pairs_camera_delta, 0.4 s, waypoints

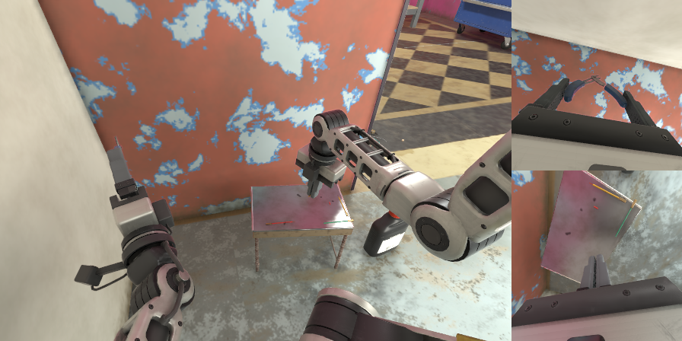R 151 56 734, -3 72 69, 67 53 -52, 2. L -217 13 464, -48 -70 53, 8 -64 -76, 97. Camera 838, -1 -76 -65

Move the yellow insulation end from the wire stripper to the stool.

R: position x=+77 y=+38 z=+49 rotation rx=-3.3 ry=+25.6 rz=+20.2 grip=-2 | L: position x=+0 y=+0 z=+0 rotation rx=+0.4 ry=+0.0 rz=-0.3 grip=-1
